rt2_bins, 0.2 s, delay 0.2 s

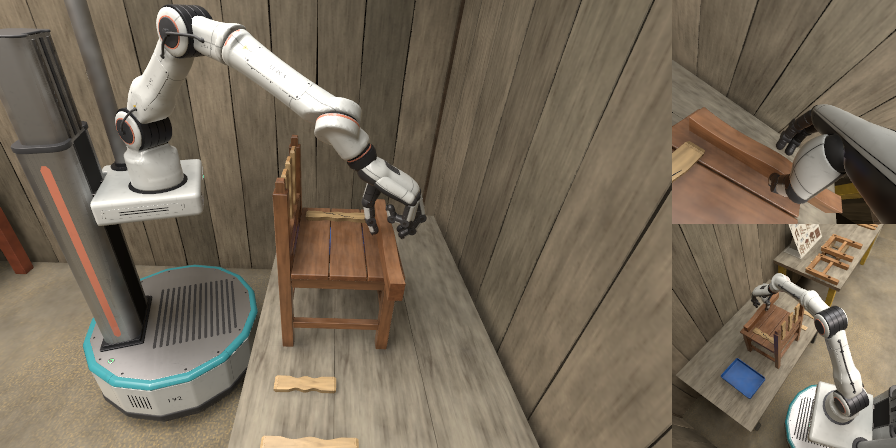R 632 -485 326, 0 0 -100, 95 -30 0, 45, tips 21 33 176, 34 100 178, 9 100 178, -14 57 94, -30 55 85. Base. Camera 283 -1116 780, 27 80 -53, 95 -30 4

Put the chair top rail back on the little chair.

0 129 128 121 128 128 128 169 128 128 128 128 128 128 128 128 128 128 128 128 128 128 128 128 128 128
